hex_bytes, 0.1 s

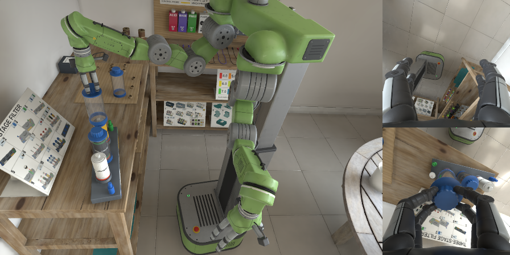R -373 600 855, 0 100 0, 48 0 -88, 28, tips 18 -22 146, 18 22 145, -18 22 146, -18 -23 146. L 199 743 327, 0 100 0, -92 0 -40, 126, tips 18 74 147, 18 -74 147, -18 -74 147, -18 74 147. Base. Camera 965, 5 68 73, 100 -8 0

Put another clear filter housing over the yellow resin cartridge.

8007FF88A800800800E5C800800800800800800800800800800800800800800800800800800000800800800800800800800800800800800800800800800
